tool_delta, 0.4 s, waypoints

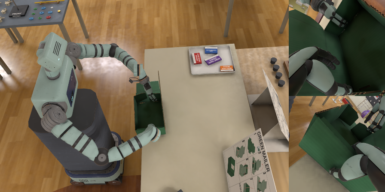R -116 1486 800, -1 100 -1, -3 1 100, 7, tips 13 37 103, 18 55 105, 3 56 105. L -104 1427 1036, 25 97 8, -39 2 92, 51, tips 12 -7 105, 17 -71 106, 2 -70 106. Base. Camera 1519, -9 80 59, 99 11 0

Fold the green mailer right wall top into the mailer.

R500500501500500500493t501503499i500497499m500498499 L514441483526518501530t501517499i500482499m502480500 B500500500
